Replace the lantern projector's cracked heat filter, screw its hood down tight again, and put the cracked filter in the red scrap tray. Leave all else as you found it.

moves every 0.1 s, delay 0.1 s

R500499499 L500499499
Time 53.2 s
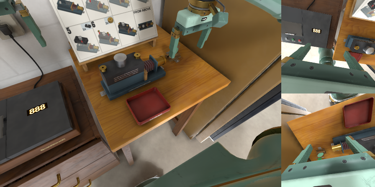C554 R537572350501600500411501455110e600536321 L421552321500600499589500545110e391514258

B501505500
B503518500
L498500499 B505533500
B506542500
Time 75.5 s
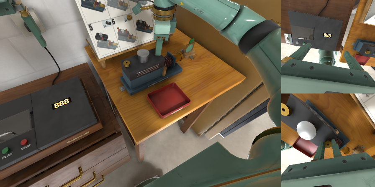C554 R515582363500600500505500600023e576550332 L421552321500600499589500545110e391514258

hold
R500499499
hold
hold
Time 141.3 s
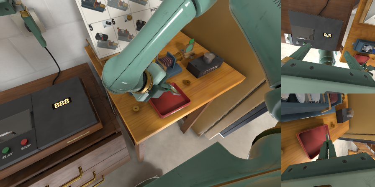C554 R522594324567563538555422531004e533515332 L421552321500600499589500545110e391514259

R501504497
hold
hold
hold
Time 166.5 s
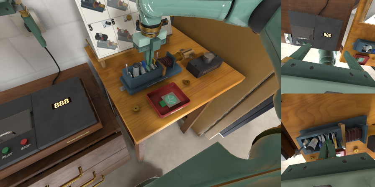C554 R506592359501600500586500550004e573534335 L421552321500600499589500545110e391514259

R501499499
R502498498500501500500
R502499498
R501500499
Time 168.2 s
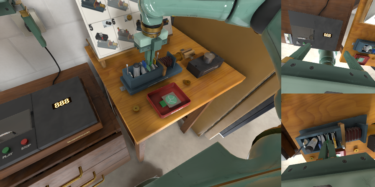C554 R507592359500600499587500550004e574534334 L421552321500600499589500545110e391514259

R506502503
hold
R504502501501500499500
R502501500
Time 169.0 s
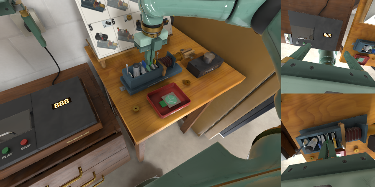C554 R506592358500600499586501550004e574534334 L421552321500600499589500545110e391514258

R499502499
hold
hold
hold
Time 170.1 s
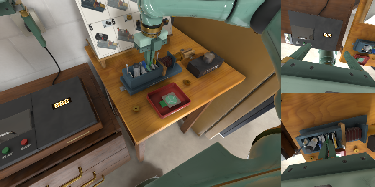C554 R506592358500600500586500550004e574534334 L421552321500600499589500545110e391514258

hold
R501501494
R500500496499500500500
R500499497
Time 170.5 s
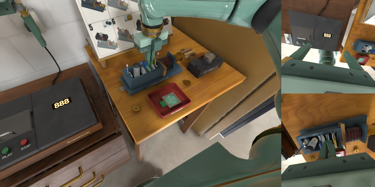C554 R506592358500600501586500550004e575534333 L421552321500600499589500545110e391514258

R499498499
R499500500
R499501500
R500502500
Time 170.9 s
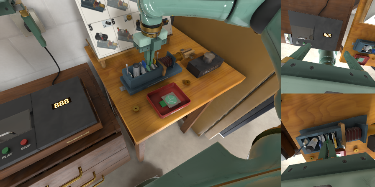C554 R506592358500600500586500550004e573534334 L421552321500600499589500545110e391514258

R500503500
hold
R500502499500501500500
hold
R501502499
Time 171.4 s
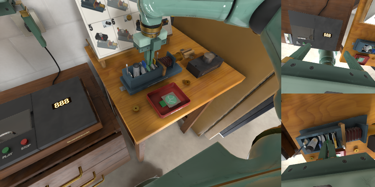C554 R506592358501600500587500550004e574534334 L421552321500600499589500545110e391514259

hold
R499502499
R499502498
R499501497
R498502497
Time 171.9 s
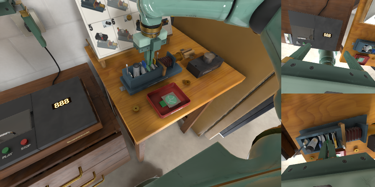C554 R506592358501600500587499550004e573534334 L421552321500600499589500545110e391514258

R497502497
R496501497
R495501496
R496502496
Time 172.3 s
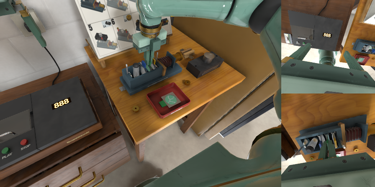C554 R506592358502600500587498550004e573534334 L421552321500600499589501545110e391514258

R497502497499499502500
R499501498
R500501499499498502500
R501501500
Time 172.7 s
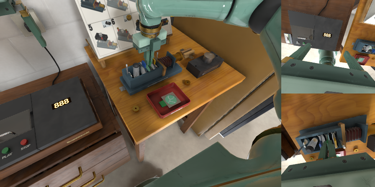C554 R506592358501600500586499550004e573534334 L421552321500600499589500545110e391514258

R501502500499500501500
R501502501
R501502501500501500500
hold
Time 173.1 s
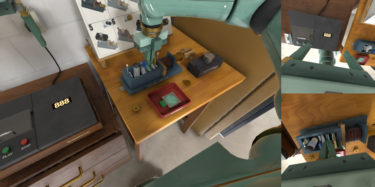C554 R506592358500600499586500551004e574535334 L421552321500600499589500545110e391514259

R501502500
hold
R500502501
R499502501
R499502501
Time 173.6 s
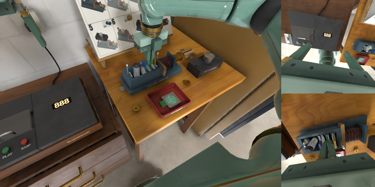C554 R506592359500600499586500550004e574535334 L421552321500600499589500545110e391514259

R499502501
R498502502
hold
R498502503
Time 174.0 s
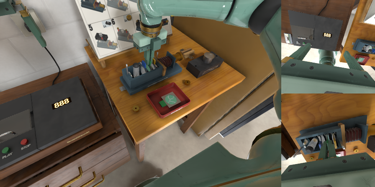C554 R506592359501600499586500550004e573535335 L421552322500600499589500545110e391514259

hold
R499501502500501501500
R500501501
R501502499
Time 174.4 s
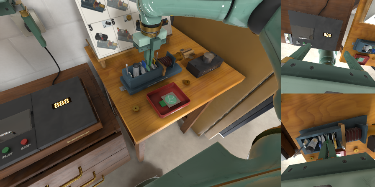C554 R506592359500600499587500550004e573535334 L421552321500600499589500545110e391514259

R501501499501501500500
R502499498
R502498498500500500500
hold
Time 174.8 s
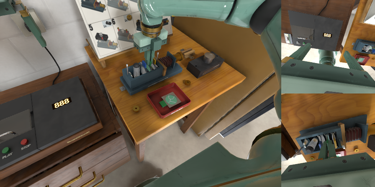C554 R507592358500600500587500549004e575535334 L421552321500600499589500545110e391514258

R501500499
R501502499
R501503499500499500500
R501503499
hold
R501502499
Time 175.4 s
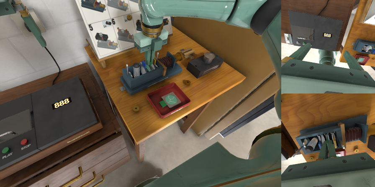C554 R506592358500600500587501550004e575535334 L421552321500600499589500545110e391514258

R501502500
R501502501
R502502501
hold
R502502503
R503502503
R504502504
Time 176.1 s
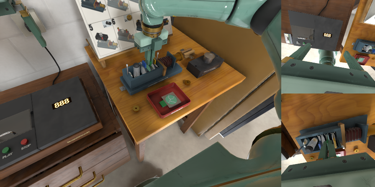C554 R507592359499600499587501550004e575535334 L421552321500600499589500545110e391514259

R504502504
R505502505
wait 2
R503500503501500499500
R505499505502500498500
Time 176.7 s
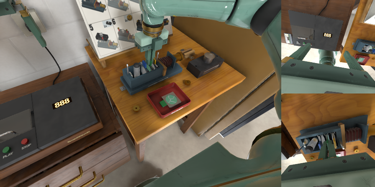C554 R507592359499600498587502550004e575535334 L421552322500600499589500545110e391514259

R505500505
R506501505503501498500
R506502505
R506503505
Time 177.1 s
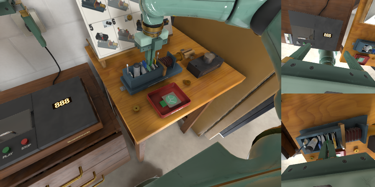C554 R507592359500600499587501550004e575535334 L421552321500600499589500545110e391514259

R506503505502500498500
hold
hold
R501500501500500500500
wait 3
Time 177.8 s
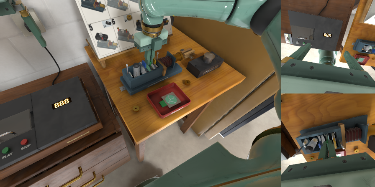C554 R506592358499600499587502550004e574535334 L421552321500600499589500545110e391514258

R500499499500500500500
hold
hold
hold
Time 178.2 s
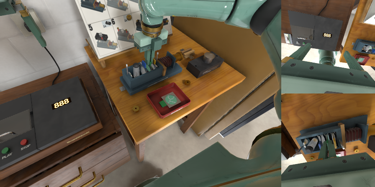C554 R506592358499600499587501550004e574535334 L421552321500600499589500545110e391514258

R501500500500500500515
R503501503501500499507
R505503505502500498500
hold
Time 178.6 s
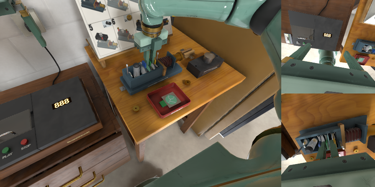C554 R507593359500600500587500550011e574535334 L421552321500600499589500545110e391514259

R503501502
R503498502
R503494502
R503485502
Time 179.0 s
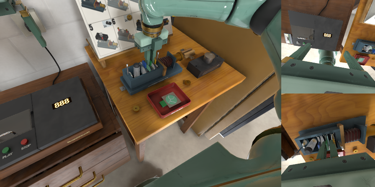C554 R507592359501600500587500550011e575535334 L421552321500600499589500545110e391514258

R503477502
R503473501501501499500
R505472502501502499540
R513475504501507499540
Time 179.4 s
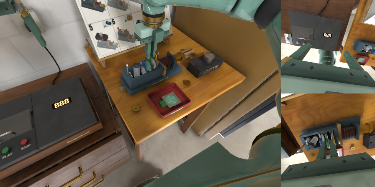C554 R507582359500600500587500549017e575530333 L421552321500600499589500545110e391514258

R526480507502515499540
R538490508501523500540
R546497510500530500540
R551503512500534500524
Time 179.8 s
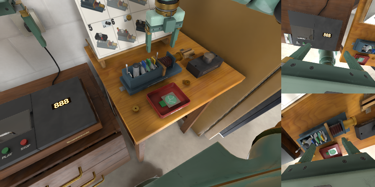C554 R522577363500600501598499519095e585527329 L421552321500600499589500545110e391514258

R553506512500535499500
R554508512500535499500
R553510512500534500500
R553510512501535500500
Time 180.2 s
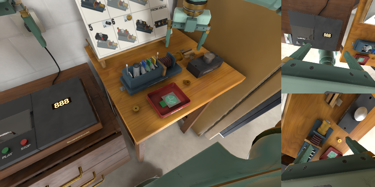C554 R545581368501600501594499467110e599530321 L421552321500600499589500545110e391514258

R553510512501535500500
R552511512500534500500
R550511511500532500500
R542511509500527500500
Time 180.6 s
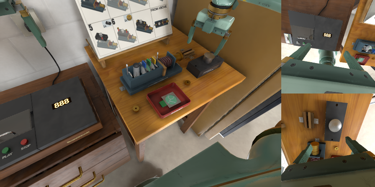C554 R567586373501600501566500425110e608533313 L421552321500600499589500545110e391514258

R532511507501520499500
R517508504501511499500
R507505502500505500500
R502502500
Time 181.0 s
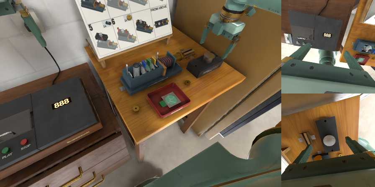C554 R576590375501600501549500413110e610534311 L421552321500600499589500545110e391514258

hold
hold
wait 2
R499505499
R499512498
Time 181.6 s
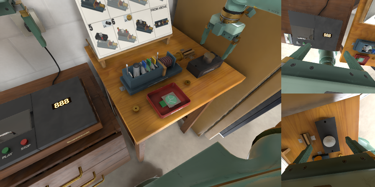C554 R576590375501600501550500413110e610535311 L421552321500600499589500545110e391514258

R499523497e500501501
R499530497500499500500
R499530498
R500527497
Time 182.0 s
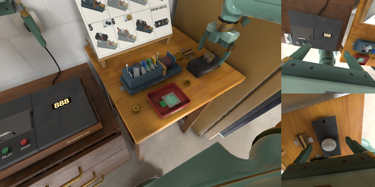C554 R576601374501600500550500414110e610536312 L421552321500600499589500545110e391514258

R500519498
R500510499
hold
hold
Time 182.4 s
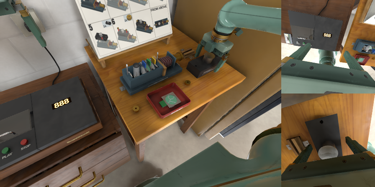C554 R576608374501600500550500414110e609537312 L421552321500600499589500545110e391514258

R500499500
R500499500501500500460
R500499500501500500460
R500499499500500500460
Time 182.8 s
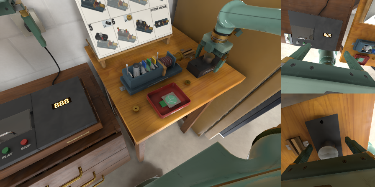C554 R576608374501600501550500414077e610537312 L421552321500600499589500545110e391514258

R500499499500500500490
R500499500500500500490
R500499500500500500490
hold
hold
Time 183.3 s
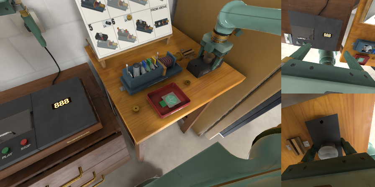C554 R576608374501600501550500414075e610537312 L421552321500600499589500545110e391514258

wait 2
R500495499
R499490498
R493483495
R487476490
R477472482
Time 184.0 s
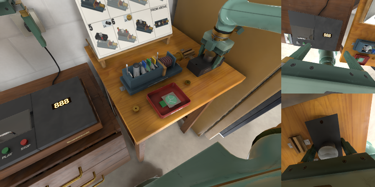C554 R574603372501600501550500414075e610536311 L421552321500600499589501545110e391514258

R469472476
R463473473499500500500
R461473471
R459473470
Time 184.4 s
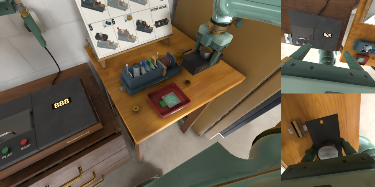C554 R560592363501600502550501414075e610534311 L421552321500600499589501545110e391514258

R459473471e488485512
R457475476
R455476481
R452479490499501500500
